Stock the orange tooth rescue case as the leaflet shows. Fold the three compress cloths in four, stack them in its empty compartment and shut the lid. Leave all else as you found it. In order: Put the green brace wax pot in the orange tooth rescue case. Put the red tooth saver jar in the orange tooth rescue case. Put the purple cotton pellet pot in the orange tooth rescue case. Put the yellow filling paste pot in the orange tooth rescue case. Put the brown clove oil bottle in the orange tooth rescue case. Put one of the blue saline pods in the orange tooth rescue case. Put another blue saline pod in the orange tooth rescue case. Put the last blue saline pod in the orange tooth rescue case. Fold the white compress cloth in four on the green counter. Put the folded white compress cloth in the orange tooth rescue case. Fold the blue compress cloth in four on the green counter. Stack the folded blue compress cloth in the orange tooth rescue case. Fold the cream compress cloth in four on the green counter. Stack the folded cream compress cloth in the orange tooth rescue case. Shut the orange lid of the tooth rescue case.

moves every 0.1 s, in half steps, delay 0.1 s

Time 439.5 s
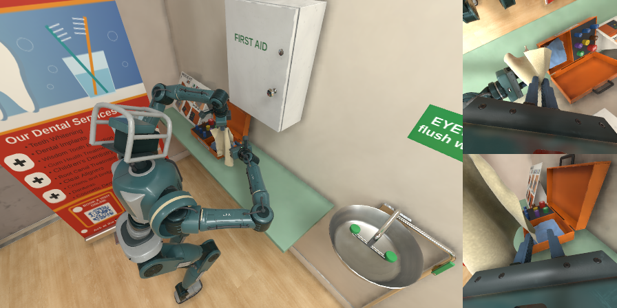C543 R494693479454524585588500547029e522684357 L484658467499594534497466594008e417616479

R498502499500484500500
R500500500500484500500
R499500502500486500500
R498500499500488500500
R498500499500492500500
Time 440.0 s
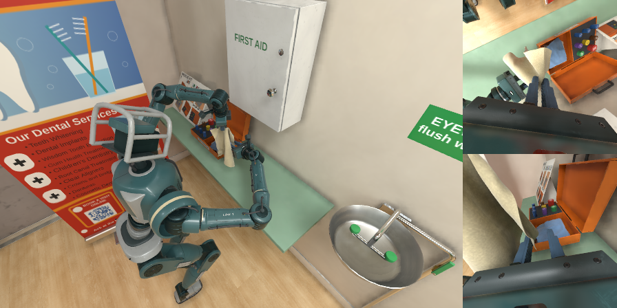C543 R494693478443524578581500559029e521688361 L484658467499594534497466594008e417616479

R500500500500496500500
R500500500500498500500
R500500500
hold
hold
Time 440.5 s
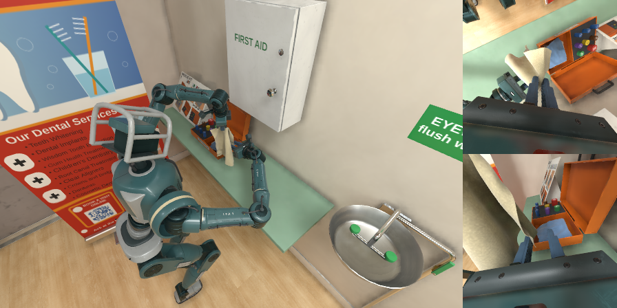C543 R493693478440524576579500562029e521688362 L484658467499594534497466594008e417616479

hold
hold
hold
hold
hold
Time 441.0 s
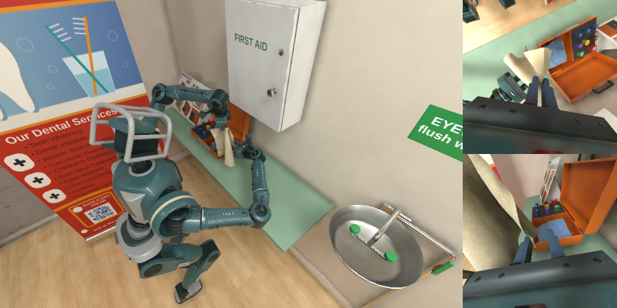C543 R493693478440524576579500562029e521688362 L484658467499594534497466594008e417616479

hold
hold
hold
hold
hold
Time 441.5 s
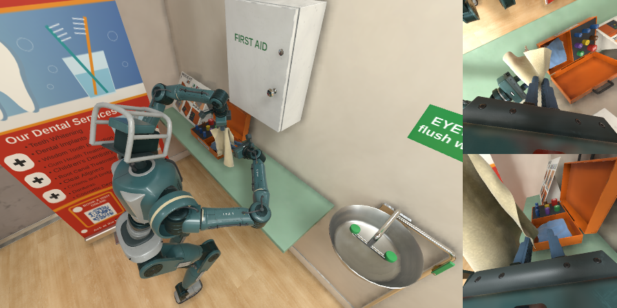C543 R493693478440524576579500562029e521688362 L484658467499594534497466594008e417616479

hold
hold
hold
hold
hold
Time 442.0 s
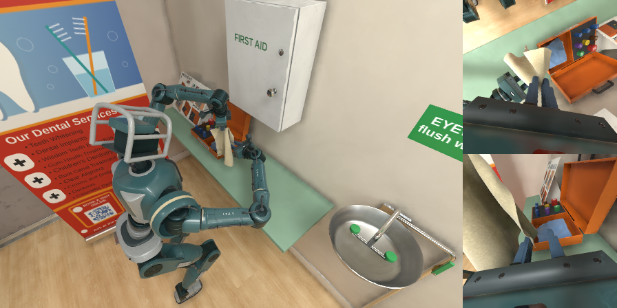C543 R493693478440524576579500562029e521688362 L484658467499594534497466594008e417616479

hold
hold
hold
hold
R498500496500500500471
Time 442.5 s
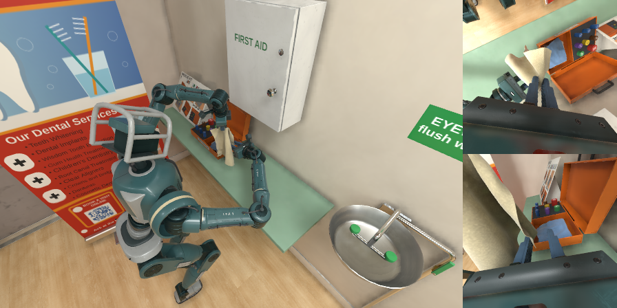C543 R493693478440524576579500562029e521688362 L484658467499594534497466594008e417616479

R497500493
R497500493
hold
hold
hold
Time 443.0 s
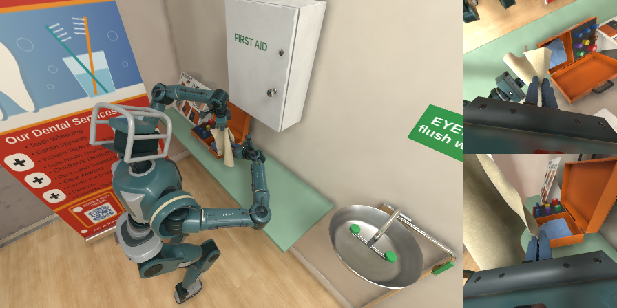C543 R493693477440524576579499562002e521688361 L484658467499594534497466594008e417616479

hold
hold
hold
hold
hold
R502498497498500499500 L501500498500502500500
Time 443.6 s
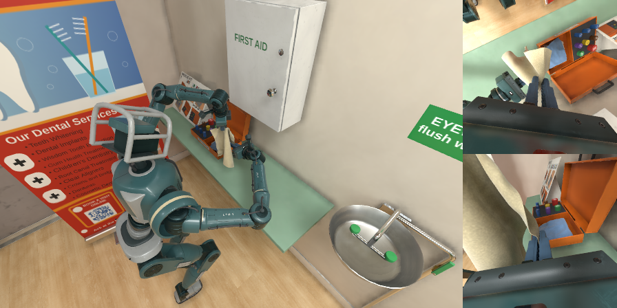C543 R493693477440524576579500562002e521688361 L484658467499594534497466594008e417616479

R508498491497500498500 L499502497500506500500
R514494483496500495500 L499504494500510500500
R518492473496502492500 L500504493499514502500
R521490466492502490500 L499504490497516501500
R523488462491502489500 L499506487497518501500
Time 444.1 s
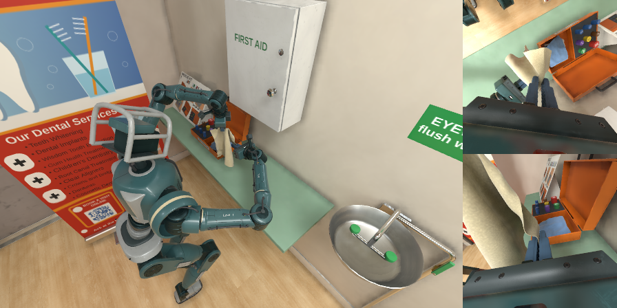C543 R495692474442528576579498561002e521685357 L484659466501594534504466594008e417616480

R521486461491502489500 L497508486497520501500
R519486460491502489500 L497508486497520501500
R519486460491502489500 L497506486497520501500
R518484462491502489500 L498508484497520501500
R517484461491502489500 L498508484497520501500e494500506
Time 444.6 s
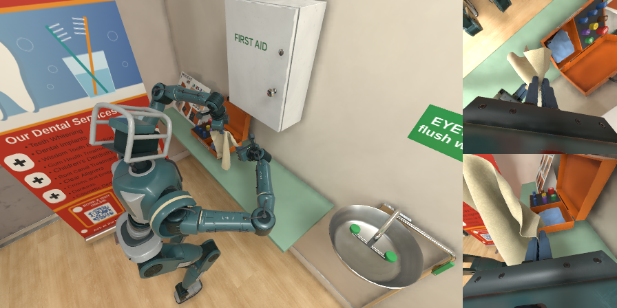C543 R501689464447541574580495560002e523678349 L484660462506595531520468593008e416617482

R514484461491502489500 L497508486497520501500
R514484461489502488500 L496506485497518501500
R511484462487504487500 L497508483496518502500
R509480461486504486500 L497508483496518502500
R506478458486504486500 L497508483496518502500
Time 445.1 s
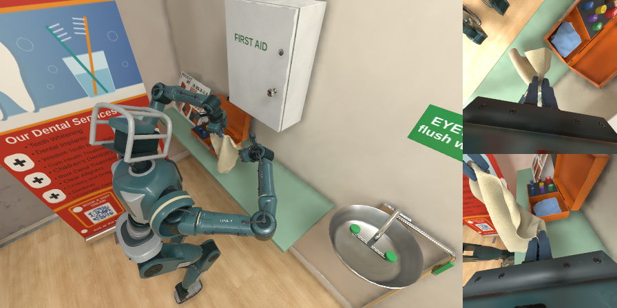C543 R505684452455555571581492558002e522669339 L483663458511596527538471588008e415618485

R504478457487504487500 L497506483496516502500
R503478456488504485500e490464472 L497508483496516502500
R501478455487504484500 L495508482496518502500
R498478456486504486500 L495508482496518502500
R497482457487504487500 L496508481496516502500
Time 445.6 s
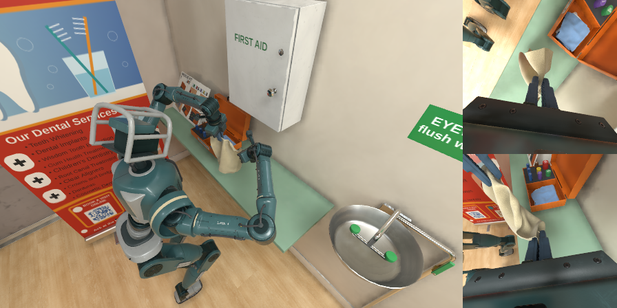C543 R506679442465567566582488556002e520662333 L482665453513597522551474582008e415620486

R496482456487504487500 L496510481496518502500
R496484456488504485500 L496510481496518502500e499502502
R496486456487504487500 L495510482496516502500
R494490455484502487500 L493510478498516503500
R492492454484502487500 L494512477498514503500
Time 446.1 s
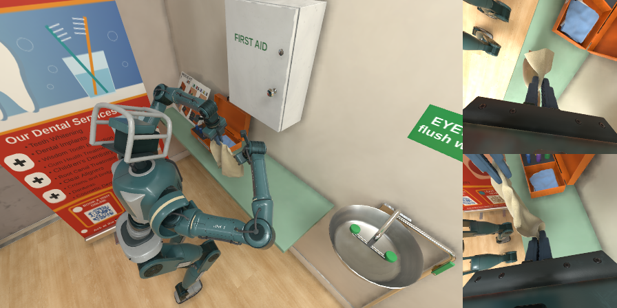C543 R505675429478579557582483554002e516656326 L481667448514598516565478573008e416621487

R486494452485502490500 L493514474496512502500
R484494448484500492500 L492516473496512502500
R482496447482498491500 L490518472498510503500
R481496449482498491500 L491520470498510503500
R481496449481500492500 L491520470496510502500
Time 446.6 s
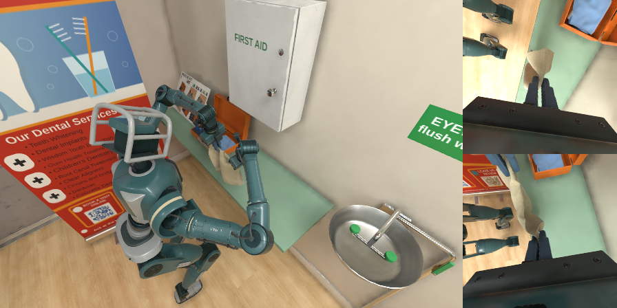C543 R501673415487588545581483557002e514653321 L479671441513598512573482566008e419623486

R481496453483500493500 L489522473496510502500
R482498459484500492500e491484492 L488524478497510505500
R485502466484500492500e492482494 L489526481497510505500
R486508474489500495500 L488530485
R488514482494498498500 L488534489500502500500
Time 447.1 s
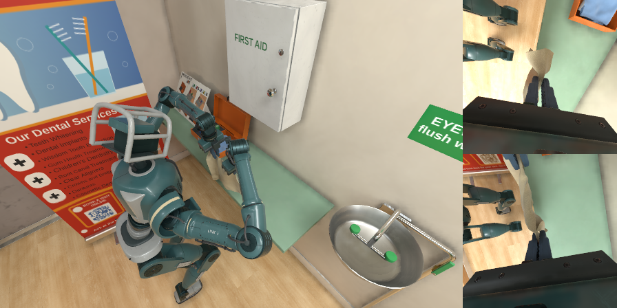C543 R497673404494595531580486558002e512650318 L476678434511599508579486559008e421625487

R490526486 L488538492e501504503
R492538490 L490542493e502506504
R493544493 L492542494e507510504
R496542495 L493540496e507510504
R498532496 L495528497
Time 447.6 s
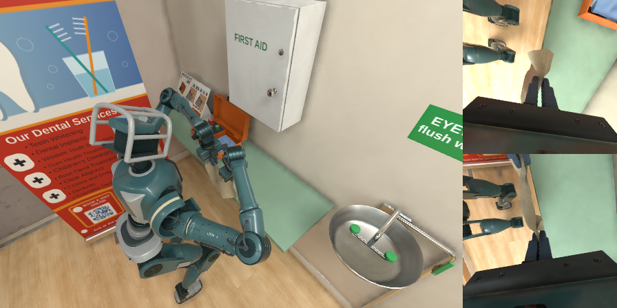C543 R495680401494595530579486559002e511653315 L473687432511599509580486559008e422626487

R498518499 L497516498
R498508499 L498508499
hold
R500500500
hold
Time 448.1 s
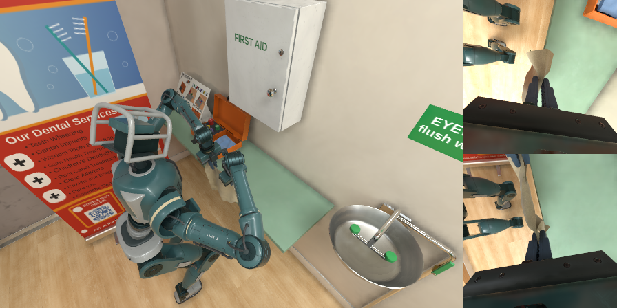C543 R494685401494595530579486559002e511656314 L473692432511599509579486559008e423628488

hold
hold
R498500499498500499500 L498500499
R495500497497502498500 L497500498
R489500491494502498500 L491500496499502502500
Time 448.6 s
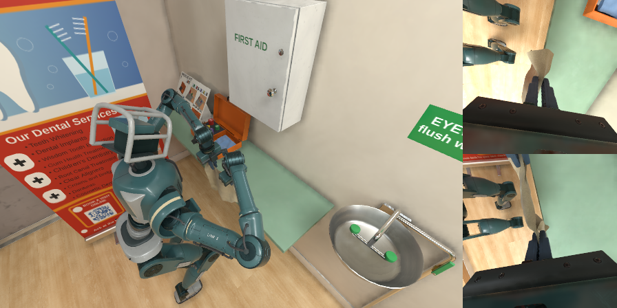C543 R494685401494596529579487559002e511655314 L472692432511599509579486559008e423628487

R486502486489500498500 L487500494498502503500
R486502486488500497500 L487502494498500503500
R487504487486502496500 L488506492498500503500
R488504489485502497500 L490508493498500503500
R491506492483502496500 L492508494498500503500
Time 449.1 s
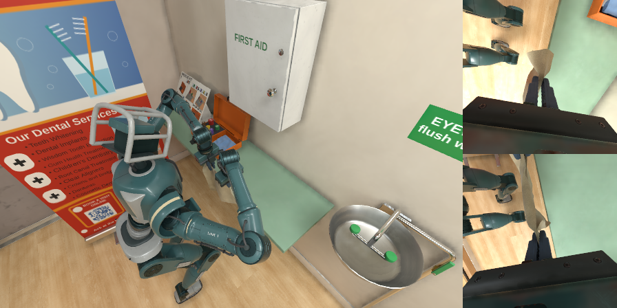C543 R491686397498598519580490559002e512652318 L469693430509599507580489559008e423628488

R497508493486502496500 L494508498
R499508494488502497500 L496508499497500501500
R503512499493500496500 L502512501
R507516504500500493500 L505516503501500498500
R513520506504500493500 L508520506504500498500
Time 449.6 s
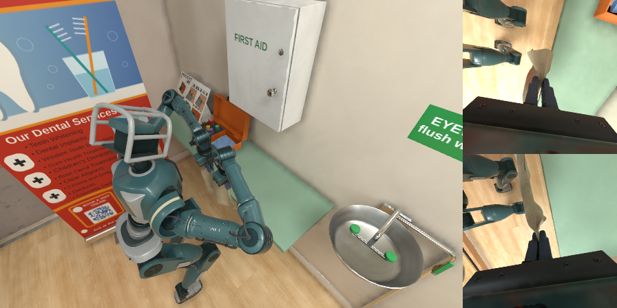C543 R490688396501600510580493559002e513650321 L468695430508600505580491559008e424629489

R514520504506500494500 L508520506502500497500
R511516505 L507516504
R507508504502500497500 L505508503501500498500
R505504503
hold
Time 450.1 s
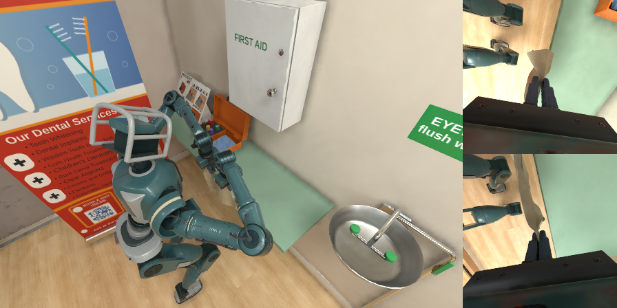C543 R493692398506599513580487559002e513653321 L470699431510599507580488559008e425631489

L499500502
hold
hold
hold
hold
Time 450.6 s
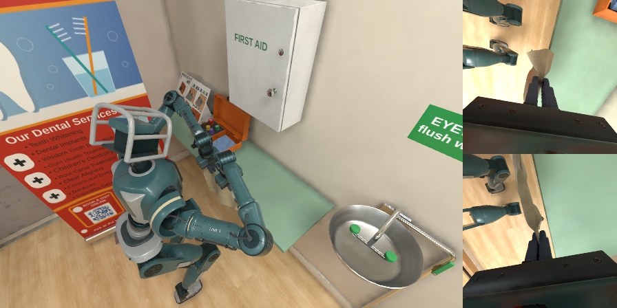C543 R493692398506599513580488559002e513653321 L470699431510599507580488559008e425631489

hold
R503502502501500498500 L503504502501500498500
R508504506502500497500 L507506504502500497500
R515510510504500493500 L513510509504500493500
R522514514507500490500 L520514513507500490500e500492493
R528518519511500488500 L525518517509500487500
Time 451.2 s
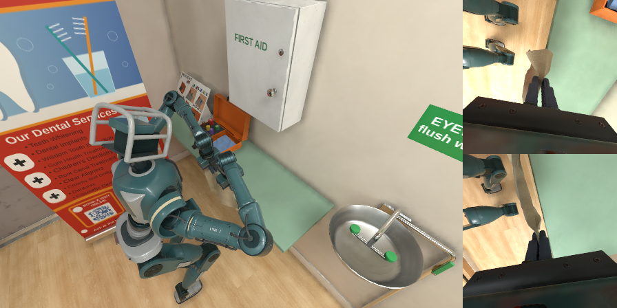C543 R496694400510598516579482558002e514654321 L473701433514598510579483558008e425630488

R533518522512500486500 L529518522512500486500
R534518525511500483500e501504498 L530518523512500486500
R534518525511500483500 L529518522510500485500
R532518524510500485500 L527518521510500485500
R533518522509500487500 L529516522509500487500
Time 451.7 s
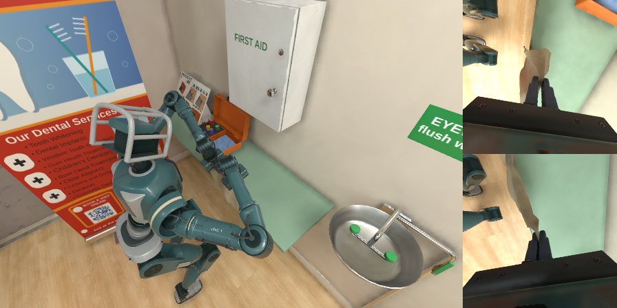C543 R504699406522595525576468556002e514655321 L480706438526595519577468556008e426630487

R535518523508500488500 L529516522508500488500
R534516525509500489500 L528514519508500488500
R534516525511500488500 L528514519509500489500
R533516522509500487500 L529512522509500489500
R533516522508500488500 L529512522509500487500e506498492
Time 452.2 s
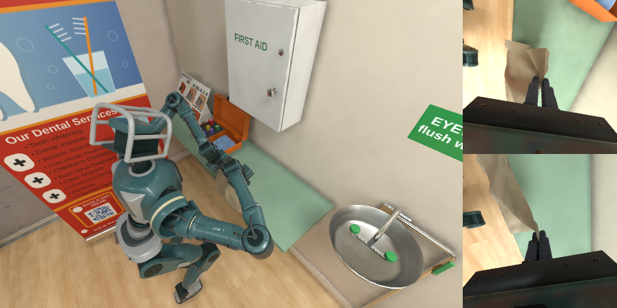C543 R513703412531589532572456553002e515658322 L487710444535590526573456553008e428631486

R534512525508500488500 L529510522509500487500
R534512525508500488500 L530508523508500488500
R534512525508500488500 L530508523507500490500
R535512523507500490500e503500509 L530508523507500490500
R535510523508500491500e503504509 L533508522506500492500
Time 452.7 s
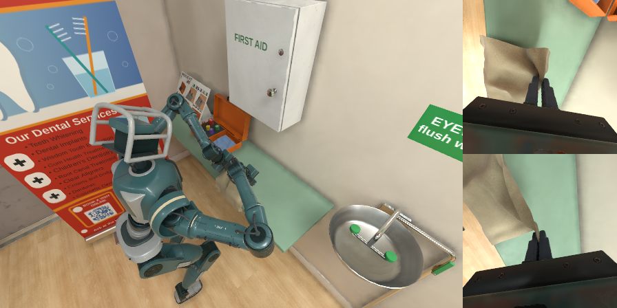C543 R522707419540584538567445550002e517661324 L495712450544584533567445549008e430632484

R534508525508500491500e504504512 L533508522506500492500
R534510525506500492500e507510512 L532508524506500492500
R535508523506500492500e506508513 L532504524506500492500
R535508523507500490500 L534504525506500492500
R537506524507500490500 L534504525507500490500
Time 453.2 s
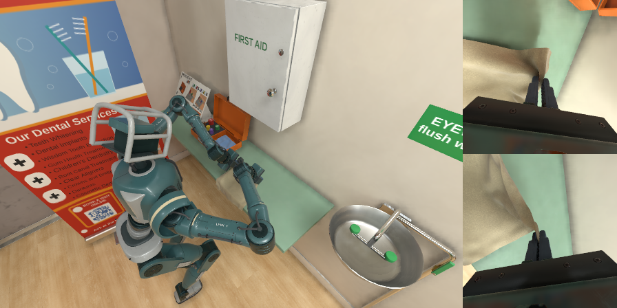C543 R532709426547577543562437546001e518663328 L505714457551578537562437546008e433635484

R534506525506500492500 L534504525506500492500
R534506525504500493500 L534504525504500493500
R534506525503500495500 L534504525503500495500e508508496
R535504523503500495500 L532504524503500495500
R534504525503500495500 L535502523
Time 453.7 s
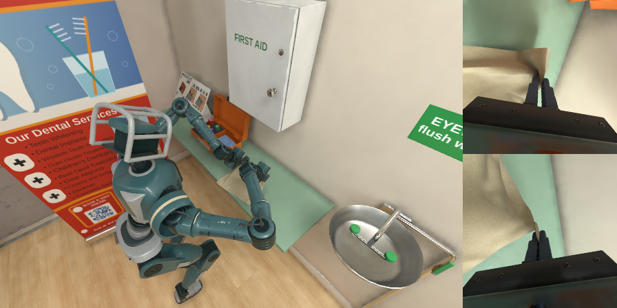C543 R541711433551573546559432543001e520664333 L514715463555573541558431543008e435638484

R534504525503500495500 L535504523502500497500
R534502525 L534502525503500495500
R535500523502500497500 L534500525
R534498525e504496519 L534498525
R530498523e503492521 L532498521
